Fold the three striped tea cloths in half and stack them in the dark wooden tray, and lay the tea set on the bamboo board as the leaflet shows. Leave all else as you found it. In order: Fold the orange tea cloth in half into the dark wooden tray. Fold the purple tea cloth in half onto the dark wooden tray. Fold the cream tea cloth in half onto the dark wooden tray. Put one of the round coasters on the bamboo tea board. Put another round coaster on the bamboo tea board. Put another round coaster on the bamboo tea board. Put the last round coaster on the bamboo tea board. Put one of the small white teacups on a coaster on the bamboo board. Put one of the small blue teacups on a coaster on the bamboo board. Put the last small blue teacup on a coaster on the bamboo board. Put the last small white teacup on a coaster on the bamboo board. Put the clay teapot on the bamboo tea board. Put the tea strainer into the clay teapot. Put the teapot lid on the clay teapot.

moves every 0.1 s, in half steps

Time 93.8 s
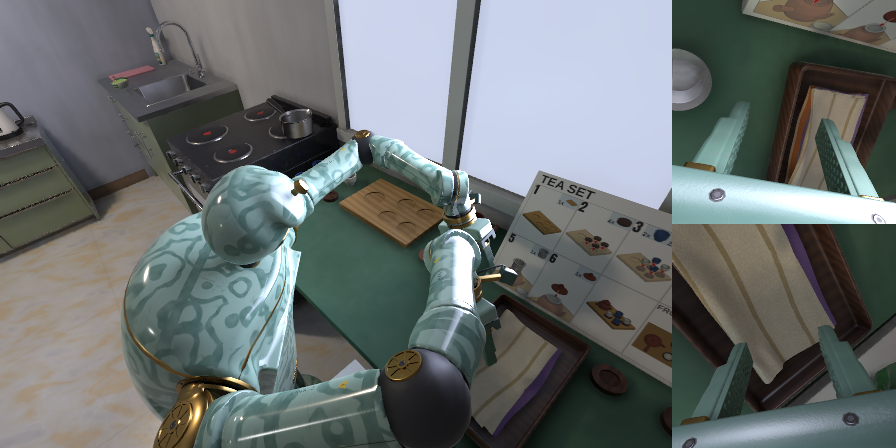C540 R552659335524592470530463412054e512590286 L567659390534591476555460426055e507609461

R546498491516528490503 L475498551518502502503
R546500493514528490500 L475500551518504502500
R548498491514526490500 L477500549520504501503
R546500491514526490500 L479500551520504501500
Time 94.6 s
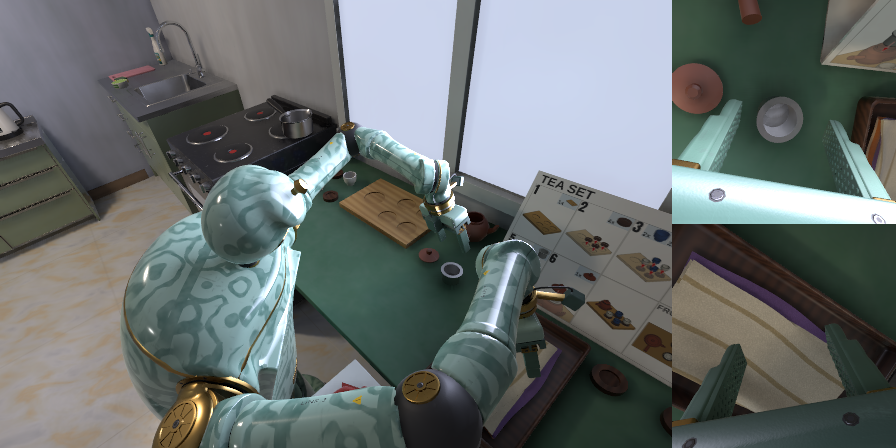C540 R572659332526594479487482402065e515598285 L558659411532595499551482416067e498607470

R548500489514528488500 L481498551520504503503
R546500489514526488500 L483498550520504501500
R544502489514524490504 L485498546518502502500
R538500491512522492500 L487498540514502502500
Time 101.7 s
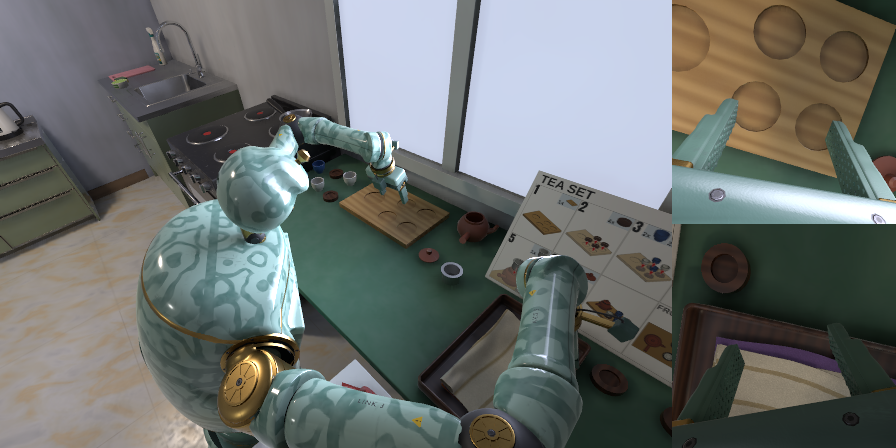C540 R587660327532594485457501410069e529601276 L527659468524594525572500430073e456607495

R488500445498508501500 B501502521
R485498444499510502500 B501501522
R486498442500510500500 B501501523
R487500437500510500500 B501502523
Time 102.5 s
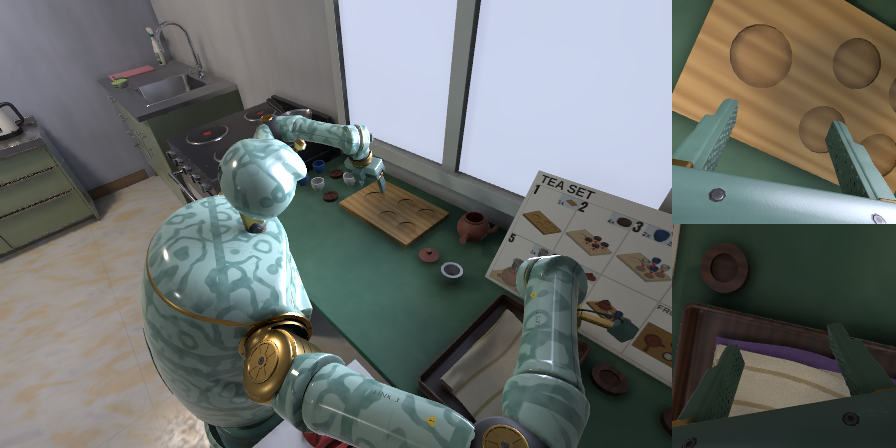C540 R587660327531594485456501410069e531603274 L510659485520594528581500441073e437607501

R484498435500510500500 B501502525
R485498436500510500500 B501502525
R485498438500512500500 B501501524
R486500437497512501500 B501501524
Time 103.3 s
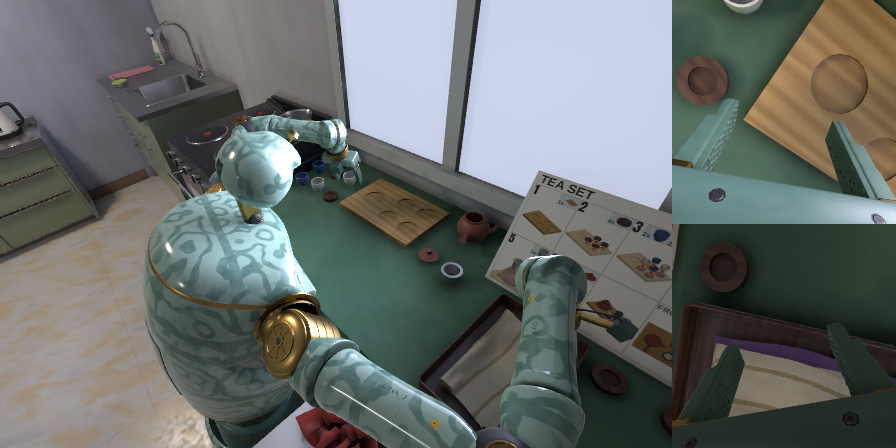C540 R587659327531594485456500410069e531609273 L491659499516594530588500453073e416607505

R488500446499508502500 B501501520
R489500450499508502500 B501501520
R490500453500508500500 B501501519
R489498456498508499500 B501501517
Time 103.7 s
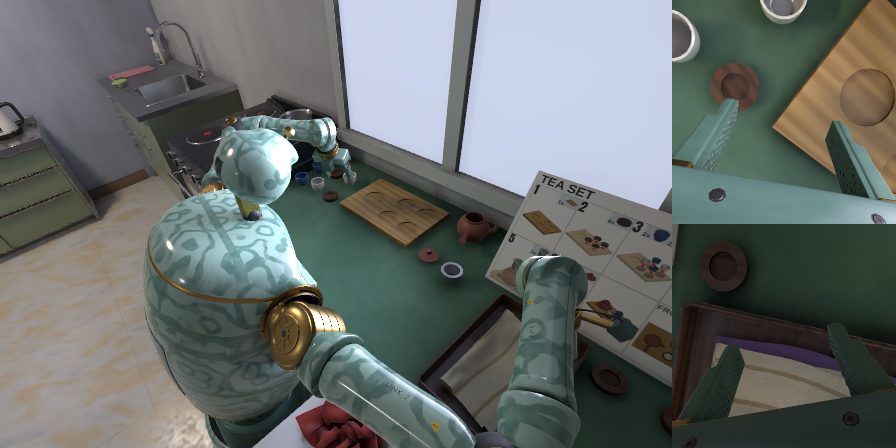C540 R587659327531594485456501410069e531613274 L483659504514594531591500458073e407607505

R491500457498506499500 B501501516
R493500461500506500500 B500501514
R493500465500506500500 B500501513
R491498471500506500500 B500501512
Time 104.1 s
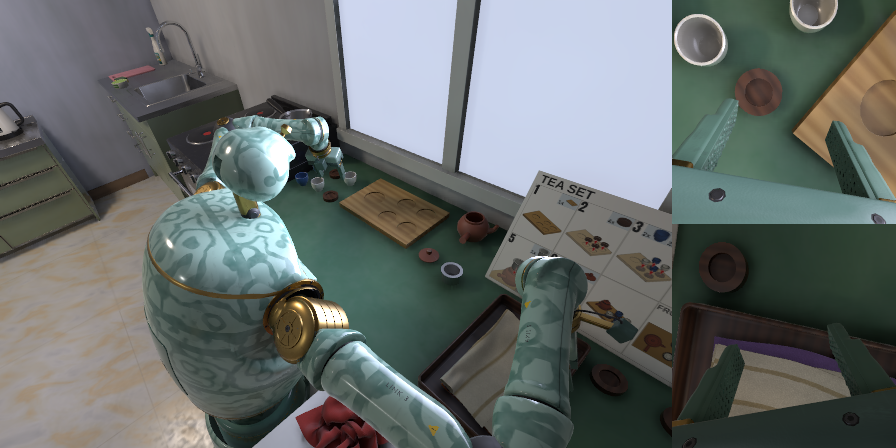C540 R587660327531594485456501410069e530618274 L477658507513594532592500462073e401607505

R494500475 B501501510
R496500479499504502500 B501501508
R498498483 B500501506
R497498488 B500500505
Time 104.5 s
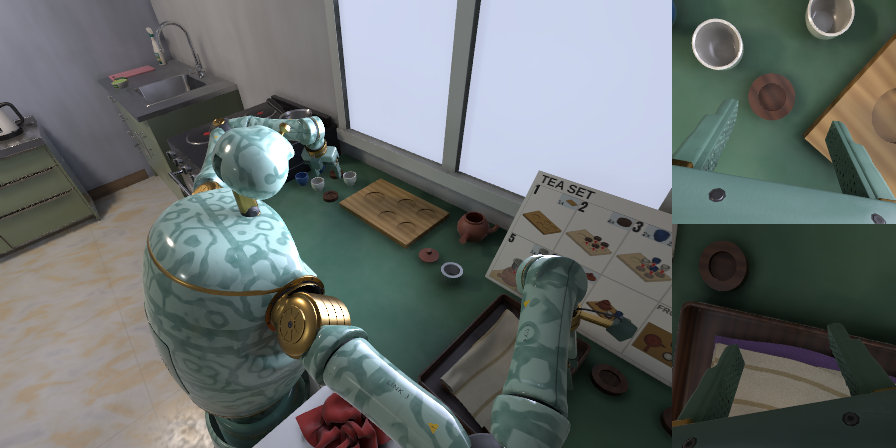C540 R587660327531594485456500410069e530620276 L474659509512594532593500464073e397607505

R496498492
hold
hold
hold
R506498499
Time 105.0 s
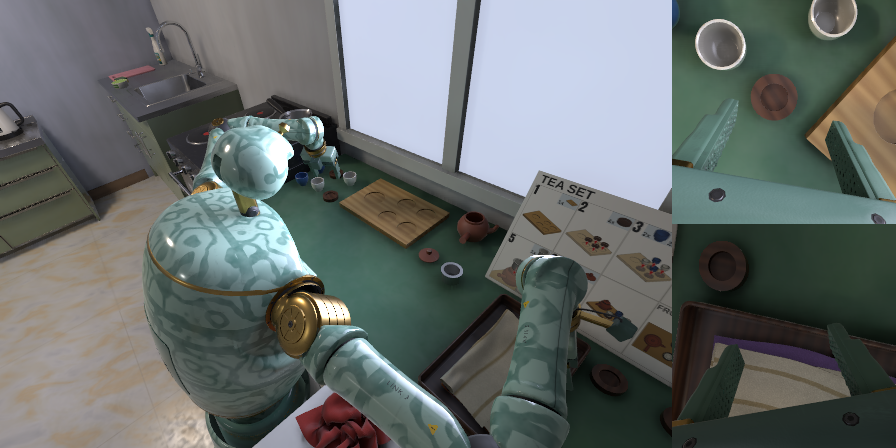C540 R587659327531594485456500410069e530621276 L473659509512594532593500464073e396607505

R515500497500502500500
R528500497500506500500 L497500503
R539502496500508500500 L496502505
R551504497500508500500 L496508505
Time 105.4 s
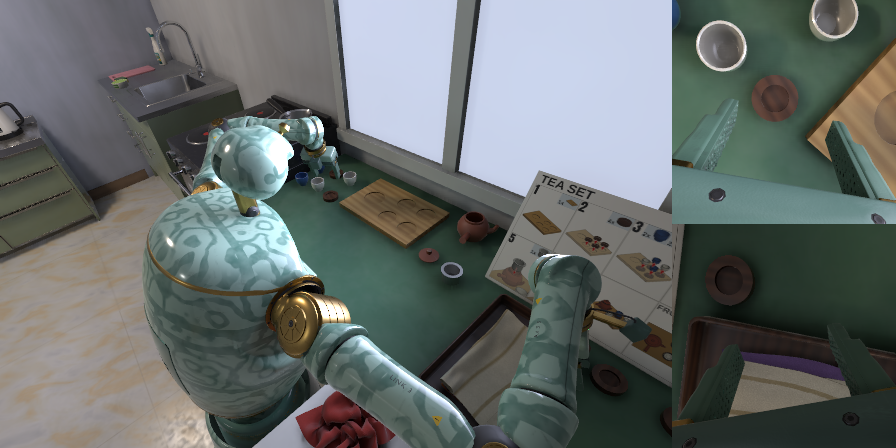C540 R593660327530594484453500412069e533618278 L473659509512594532593500464073e396607505

R558508498500510500503 L496512505
R558510498501510498500 L496514505500498500500
R553512501501510498500 L495518506
R547516505500512497500 L496520505
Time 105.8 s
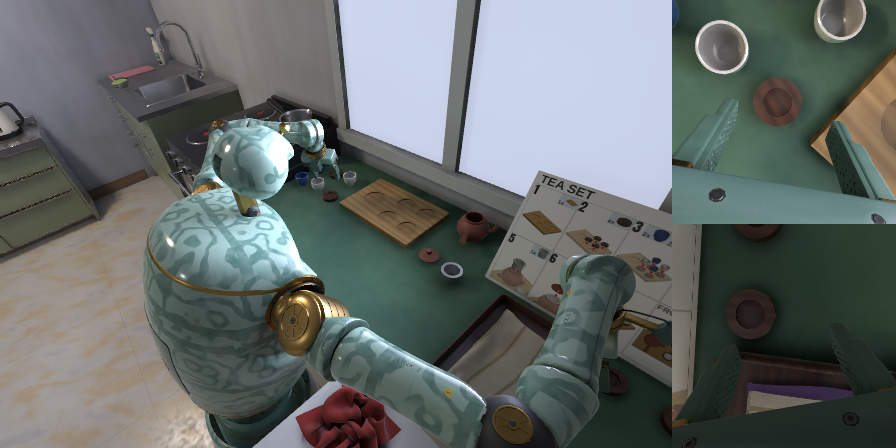C540 R605662327528594482447500415072e538614285 L473662510512594532594500465073e396609506

R542520508498512499500 L496524505
R535526510500508500500 L498530506
R528532513501506498500 L499536507
R521536509 L501538506
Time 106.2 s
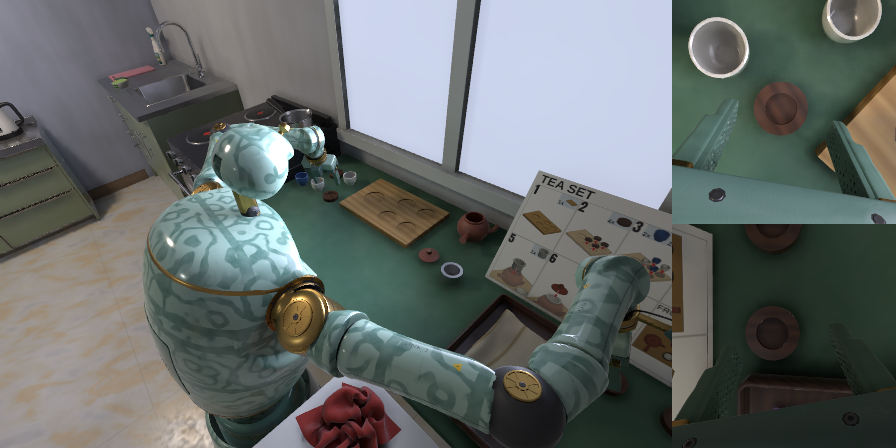C540 R613668329527594480441500419072e543613293 L472669512512594532594500465073e395612506

R515534507501502498500 L499536504
R509526505500502500500 L500526503
R505516504 L500516500
R502506501 L500506500
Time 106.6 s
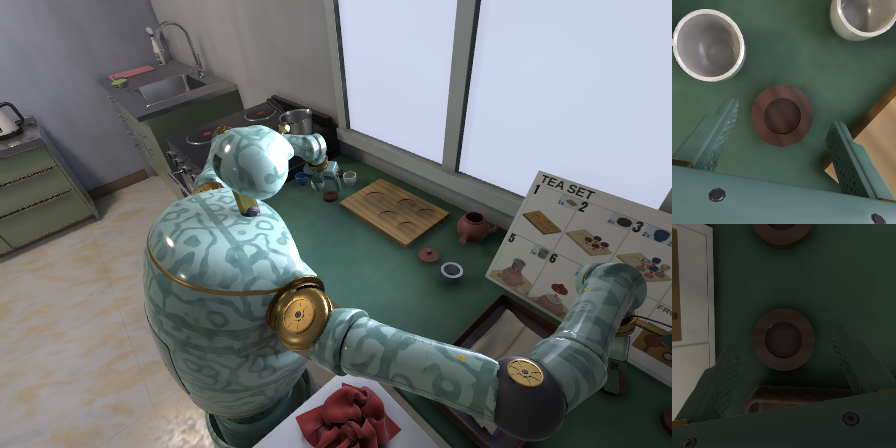C540 R615674331527594479440499420072e545614296 L473675512512594532594500465073e396614507

hold
hold
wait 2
L497498500
hold
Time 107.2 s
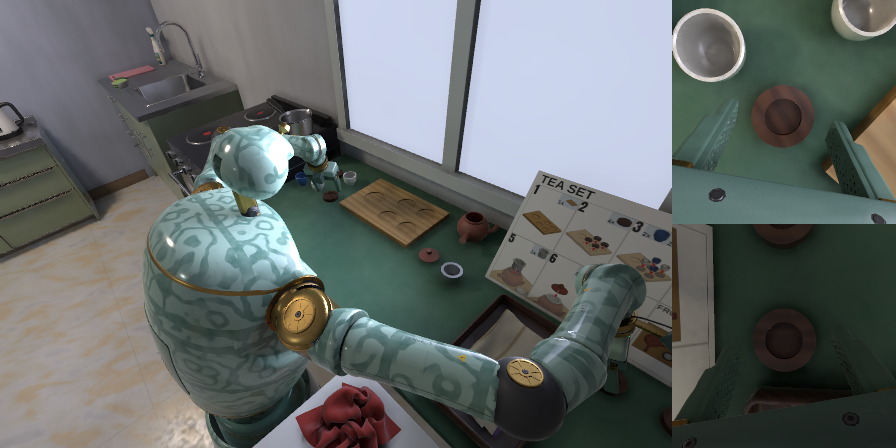C540 R616674331527594479440500420072e545614296 L472675513512594532594500465073e396615507

hold
hold
R500502500 L500502500
R501506498 L500506500
R501512498501502498500 L500512500
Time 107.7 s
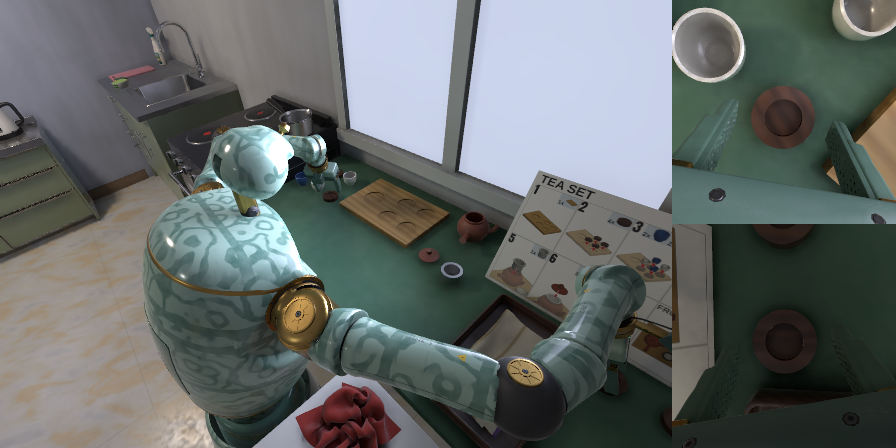C540 R616675331527594479440500420072e545615296 L472676513512594532594500465073e396615507

R501516498 L500518500
R501520498 L502520501498498499500
R503520497 L500520503
R503520497 L500520503
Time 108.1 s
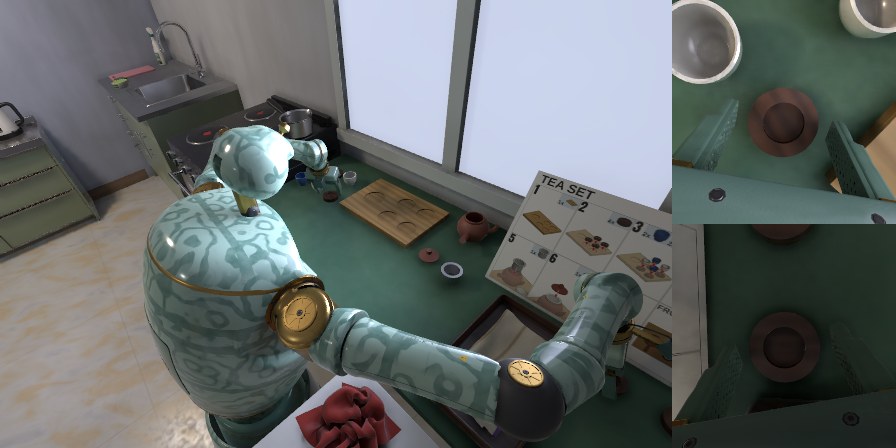C540 R616680330527594480439500421072e546616296 L473680513512594532594500466073e396617507

R503518497 L502518501
R501512498 L502514501
R501508498498500499500 L500508500
hold
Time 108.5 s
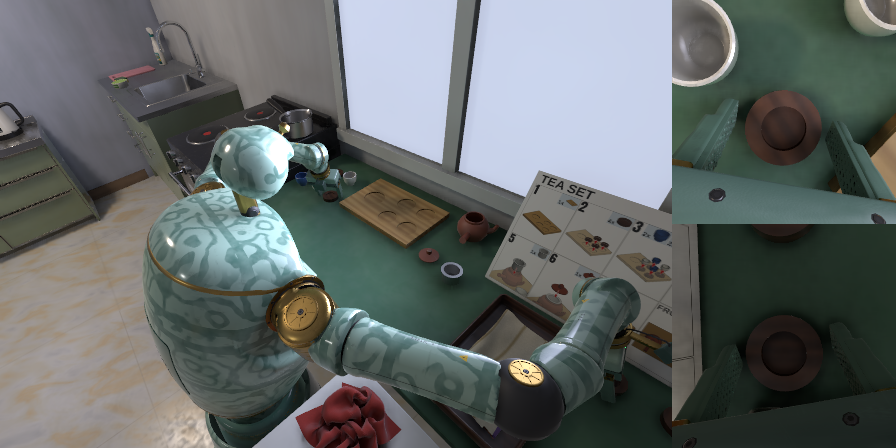C540 R617683330528594479439500421072e546617297 L473683513512594532594500466073e397618507

L498500499
hold
R499498502500500500489 L500500500500500500488
hold
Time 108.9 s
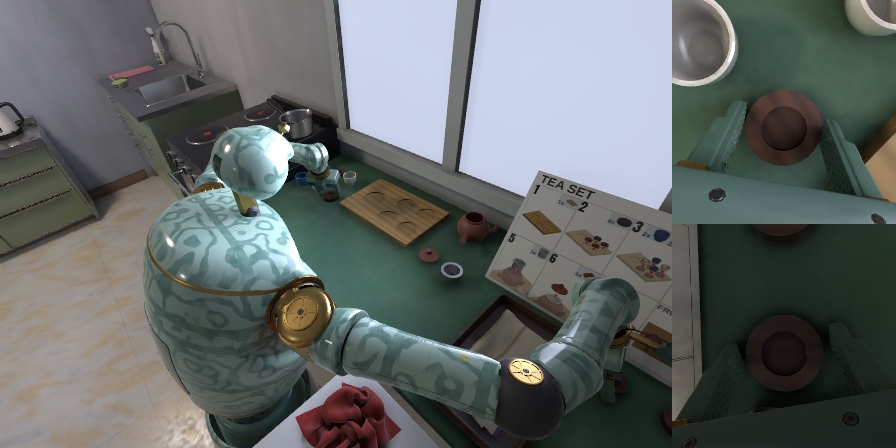C540 R617682330528594479439500421061e546617297 L473683513512594532594500466061e397618507

hold
L498498499
R498498499500500500489 L498498499501500498490
hold
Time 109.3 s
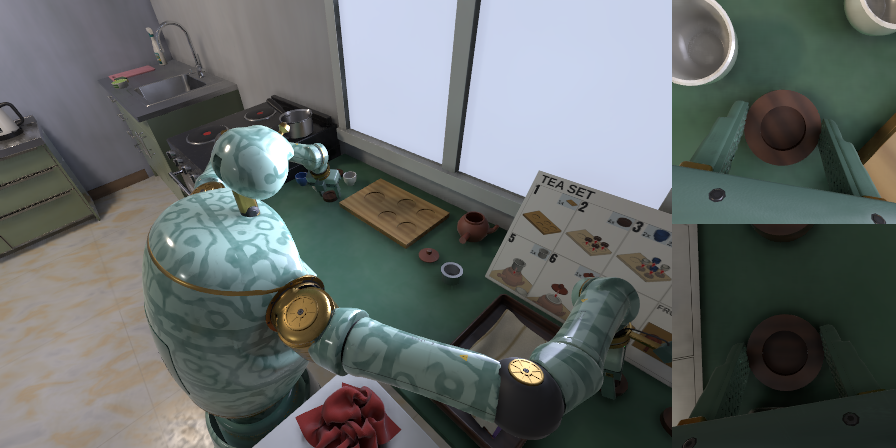C540 R617682330527594479439500421057e546617297 L473683513512594532594499466057e397618507

hold
hold
R500500500500500500490 L500498500500500500490
R500500500500500500490 L498498499500500500490
R498498499500500500490 L498498499500500500490
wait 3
R500492500 L500492500
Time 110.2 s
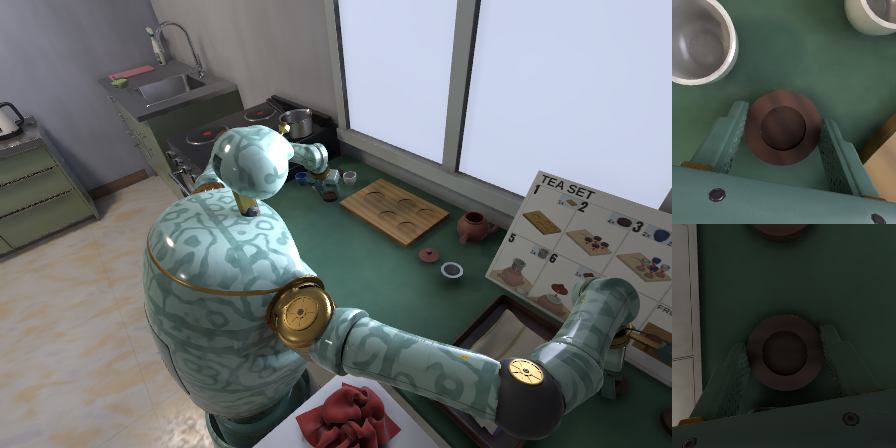C540 R617682330527594479439500421057e546617297 L473683513512594532594499466057e397618507

R501482498 L500484500
R501468498 L498472499
R498456499502498501500 L500460497500502500500
R488444506502492501500 L513450493500510503500
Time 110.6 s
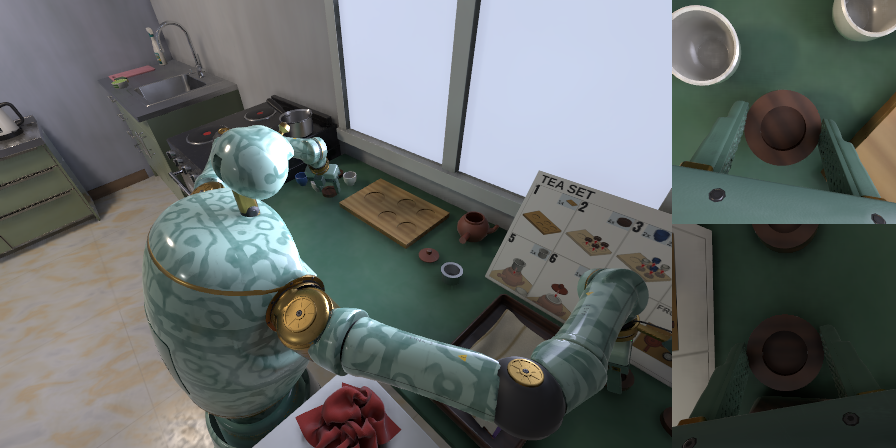C540 R617675330527594480440500420057e545615296 L473676513513594532593499464057e396616507

R477438512500486500500 L529446483500518503500
R464444522500480500500 L551454472500522500500
R452456534500476500500 L564466465500524500500e555476498
R447474540500472500500 L569482466500522500500e562480496
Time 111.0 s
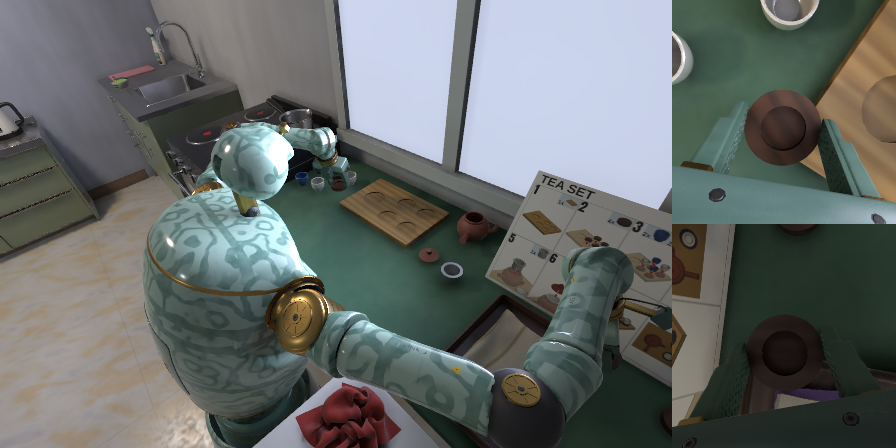C540 R609664336531594484453501412057e542613291 L485668507516594529586501450057e404611507

R448488545502470501500 L568492467501522498500e558490495
R444492550502468501500 L568498470500522497500
R443492554500468500500 L569500471500522497500
R441494558499468502500 L569500471498522499500
